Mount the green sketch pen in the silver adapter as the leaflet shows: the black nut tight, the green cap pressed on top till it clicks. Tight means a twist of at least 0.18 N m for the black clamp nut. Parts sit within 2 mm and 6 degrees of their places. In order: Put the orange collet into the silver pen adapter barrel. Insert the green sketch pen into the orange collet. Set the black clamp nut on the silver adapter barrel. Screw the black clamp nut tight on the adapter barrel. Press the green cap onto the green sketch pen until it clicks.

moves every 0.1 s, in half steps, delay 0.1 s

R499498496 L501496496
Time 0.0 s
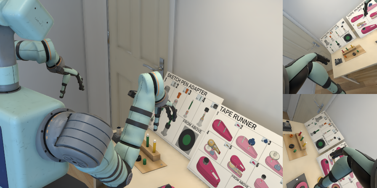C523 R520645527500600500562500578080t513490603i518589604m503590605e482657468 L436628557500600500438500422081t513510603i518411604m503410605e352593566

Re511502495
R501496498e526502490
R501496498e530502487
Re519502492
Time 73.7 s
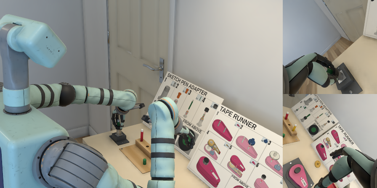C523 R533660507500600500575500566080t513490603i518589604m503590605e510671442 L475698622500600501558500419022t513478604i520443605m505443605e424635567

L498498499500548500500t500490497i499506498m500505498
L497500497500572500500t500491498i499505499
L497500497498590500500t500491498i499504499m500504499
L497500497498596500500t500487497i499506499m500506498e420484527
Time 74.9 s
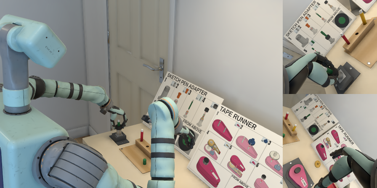C523 R533660507500600500575500566080t513490603i518589604m503590605e510671442 L474698622499600501407499464022t514478604i520443605m505443605e393632577

L498500499500566498500
L499500496498546499500t500493498i499504499m500504499
Lt499500500i500501500m500500501
L497498497t500501500i500499500m500499500
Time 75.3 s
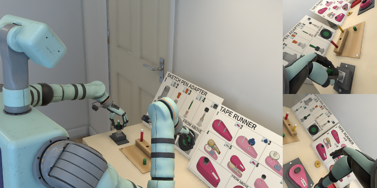C523 R533660507500600500575500566080t513490603i518589604m503590605e510671442 L474699622500600500400500505023t514479604i520443605m505443605e402638574

L497496497t500501500i500498500m500498500
L497496497500488502500t500502500i500498500m500498500
L499496496500466502500t500503500i500497500m500497500
L499496496500444500500t499507500i500492500m500492500e458476512
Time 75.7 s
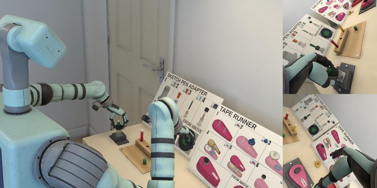C523 R533660507500600500575500566080t513490603i518589604m503590605e510671442 L474699622499600500400499498028t514481604i521440606m505440605e401638574

L499496496502426500500i500494500m500494500
L499496494501418498500
L501496494500416498500
L501494496500414498500
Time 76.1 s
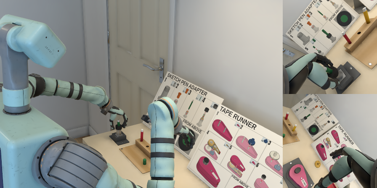C523 R532660507500600500575500566080t513490603i518589604m503590605e510671442 L474699622499600500416500445040t513487604i521434606m505434605e393630577

L501494498502408500500
L502496500502404500500i499500500
L502494500502400500500
L501494498502400501500e582514481
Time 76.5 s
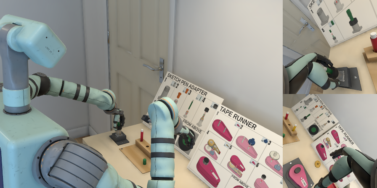C523 R533660507500600500575500566080t513490603i518589604m503590605e510671442 L474699622501600499470500404041t513487604i520434606m505434605e398628577

L501496498500400502500
L500496498500402502500
L499496496500418502500
L499496494500436502500t500498500i500502500m500502500
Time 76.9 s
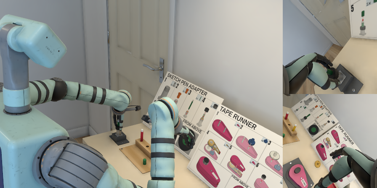C523 R533660507500600500575500566080t513490603i518589604m503590605e510671442 L475699622501600500542500409041t513487604i520434606m505434605e416632572

L497496495500462502500t500497500
Lt501488499i500506499m500506499
L497496495t500500501i500501500m500501500
Lt500491499i500506499m500505499
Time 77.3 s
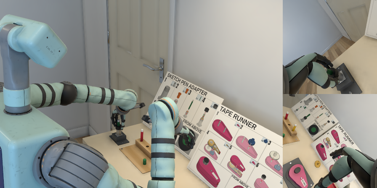C523 R533660507500600500575500566080t513490603i518589604m503590605e510671442 L475698622500600501561500421031t513481604i520438605m505438605e426633566

Lt499504500i501500500m500499500
Lt500503500i500499500
hold
hold
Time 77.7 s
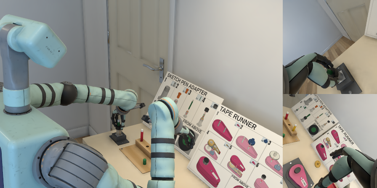C523 R533660507500600500575500566080t513490603i518589604m503590605e510671442 L475698622500600501561500421033t513483604i520438605m505438605e426633566

hold
hold
L497496495
Lt500497500i500502500m500502500
L497496495t500495500i500504500m500504500
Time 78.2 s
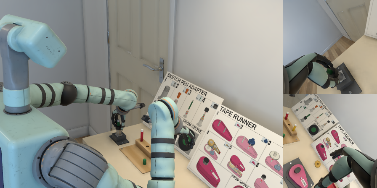C523 R533660507500600500575500566080t513490603i518589604m503590605e510671442 L475698622500600501561500421034t513484604i520437605m505437605e426633566

Li500504500
Lt500496500i500504500m500504500
Lt499500500i501500500m500499500
Lt501488497i500505499m500504499
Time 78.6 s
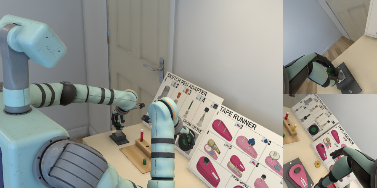C523 R533660507500600500575500566080t513490603i518589604m503590605e510671442 L475699622500600501561500421027t513480604i520441605m505441605e426633567

Lt502476492i499511497m500510496
Lt503469487i498516495m499515494
Lt503473488
Lt503473489i498517495
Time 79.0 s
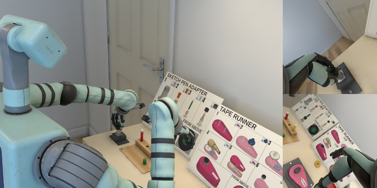C523 R533660507500600500575500566080t513490603i518589604m503590605e510671442 L475699622500600500561500421022t513476604i520441605m505442604e426633567

Lt503475490i497516495m500514495
Lt503477492i497515496m500513496
Lt502479493i498512497m500511497
L497496497500504500500t502483494i499510497m500509497
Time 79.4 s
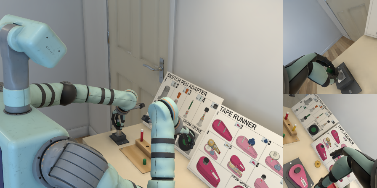C523 R533660507500600500575500566080t513490603i518589604m503590605e510671442 L475699622500600500561500421022t513477604i520442605m505443605e426633567

L497498497500522500500t502484496i499509498m500507498
L497498497500544500500t501487496i498508498m501506498
L497498497500570500500t501488497i498507498e432484534
L497500497498588500500t500488497m500505498
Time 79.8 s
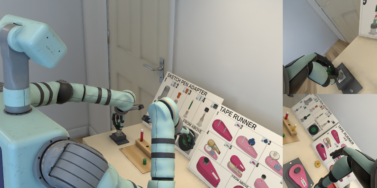C523 R533660507500600500575500566080t513490603i518589604m503590605e510671442 L475699622500600501547501412023t514478604i520442605m505443605e420633570

L495500495498596500500m500505498
L495500495498598500500t500485496i499508498m500506498
L497500497498598499500t500483495i499510498m500507498
L497500497498598499500t499482494i499511497m500508497e449488510
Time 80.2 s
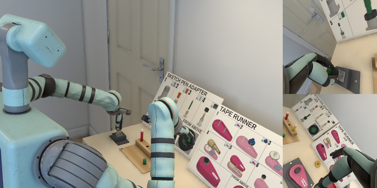C523 R533660507500600500575500566080t513490603i518589604m503590605e510670442 L474699621499600501479500402023t514477604i520441605m505443605e402629576

L495500497498592499500
L495500497498586499500t499483495
L496500499500582500500
L498500500500580500500t500483494i498512497m500510497e506548488
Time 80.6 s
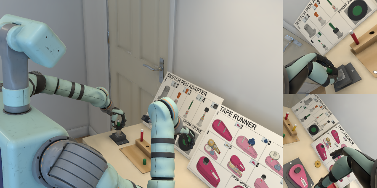C523 R533660507500600500575500566080t513490603i518589604m503590605e510670442 L474699621499600500421499438022t514476604i520441605m505442605e393627578

L498500500500576498500
L496500499498568499500m500509497
L497498497498552499500t500489497i499507499m500506499
L499498494500528500500t500497500i500502500m500501500
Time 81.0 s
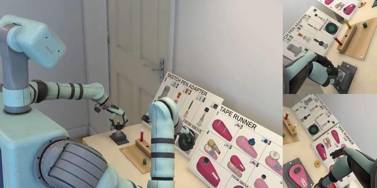C523 R533660507500600500575500566080t513490603i518589604m503590605e510671442 L474699622500600501401500490022t514477604i520441605m505442605e397636576

L499498496t500501500i500499500m500499500
L499496496t500501500i500499500m500499500
L501496496500494500500t500502500i500498500m500498500
L501496496500474500500t500502500i500498500m500498500
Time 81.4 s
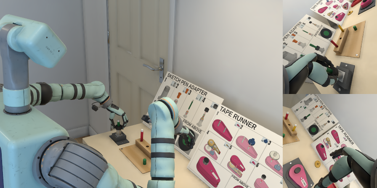C523 R533660507500600500575500566080t513490603i518589604m503590605e510671442 L474699622500600501400500502026t514479604i520440605m505441605e400637575

L499496496500450500500t500509500i500493500m500493500
L499494496500430500500t499508500i500495500m501494500
L501494496500422500500i500497500m501496500
L501496494500420498500
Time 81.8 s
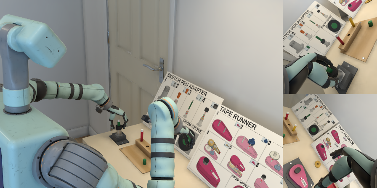C523 R533660507500600500575500566080t513490603i518589604m503590605e510671442 L474699622499600500405499468038t513485604i520434605m505435605e394633577

L501496494500418498500e508492500
L501496498502414500500
L502496500502408500500
L500496500502404500500
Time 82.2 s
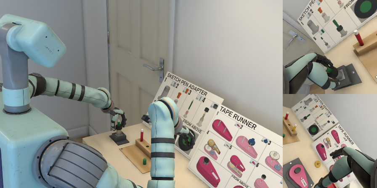C523 R533660507500600500575500566080t513490603i518589604m503590605e510670442 L474699621500600499441499419041t513487604i520434605m506434605e395629577

L500494500502402501500
L500496498500402502500
L501496496500402502500
L501496496500412502500
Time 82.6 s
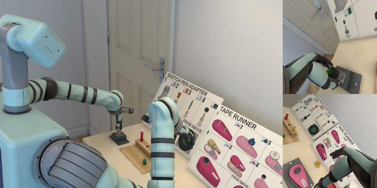C523 R533660507500600500575500566080t513490603i518589604m503590605e510670442 L474699622501600500510500400041t513487604i520434605m506434605e408633574

L499496494500430502500
L497498495500454502500t500499500i500501500
L496498493500478502500t500491499i499504499m500504499
Lt500497500i500502500m500502500
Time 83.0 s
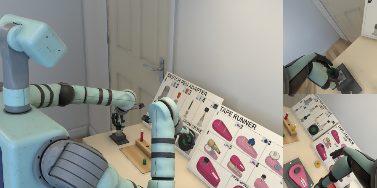C523 R533660507500600500575500566080t513490603i518589604m503590605e510670442 L475699622501600500558500419041t513487604i520434605m506434605e424635567

Lt500494500i500503500m500503500
L497496497t501486497i499508499m500507499
Lt500498500i500501500m500501500
Lt500505501
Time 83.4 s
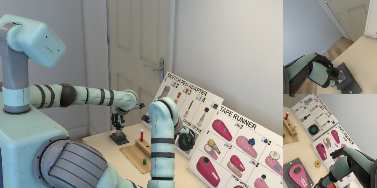C523 R533660507500600500575500566080t513490603i518589604m503590605e510670442 L474699622500600501560500420028t513479604i520439605m506438605e425635566

Lt499508501
hold
Lt500502500
hold
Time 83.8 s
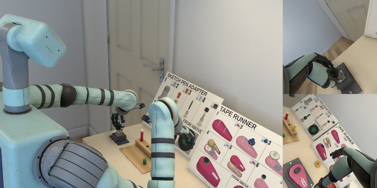C523 R533660507500600500575500566080t513490603i518589604m503590605e510670442 L475699622500600501560500420034t512485605i520438605m506438605e426635566

Lt500494500i500505500m500504500
hold
Li500505500m500504500
Lt500498500i500501500
Lt501488497i499505499m500504499
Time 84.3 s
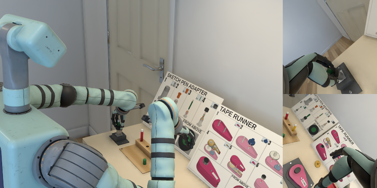C523 R533660507500600500575500566080t513490603i518589604m503590605e510670442 L475699622500600501560500420026t512480605i520442605m506441605e426635566

Lt502476492i498511497m499510496
Lt503471489i498515496m499513495
Lt503475490i498514495m499512495
Lt502481494i499512497m500510497
